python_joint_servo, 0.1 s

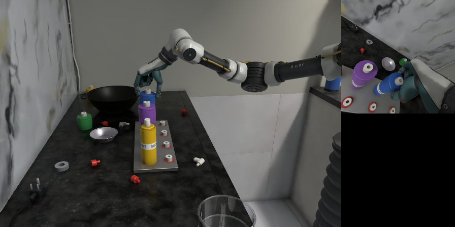R joints 31 64 86 42 -79 27, 490 -641 185, 6 -5 -100, 83 -55 8, 35, tips 15 12 124, 15 79 126, 6 44 64, -10 42 57, -22 41 51. Torso joints 323. Base. Camera 904 256 503, -46 -81 -37, -87 50 0
arm.servo_j([0.533, 1.114, 1.500, 0.737, -1.374, 0.468])
arm.gripper.move(0.035)
arm.move_thumb(0.015, 0.012, 0.124)
arm.move_index(0.015, 0.079, 0.126)
arm.move_middle(0.006, 0.044, 0.064)
arm.move_ring(-0.010, 0.042, 0.057)
arm.move_little(-0.022, 0.041, 0.051)
torso.move(0.323)
base.move(0.000, 0.000, 0.000)

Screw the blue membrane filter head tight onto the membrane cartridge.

arm.servo_j([0.582, 1.078, 1.461, 0.711, -1.401, 0.425])
arm.gripper.move(0.020)
arm.move_thumb(0.015, 0.028, 0.123)
arm.move_index(0.017, 0.063, 0.123)
arm.move_middle(0.006, 0.045, 0.063)
arm.move_ring(-0.010, 0.043, 0.056)
arm.move_little(-0.022, 0.042, 0.051)
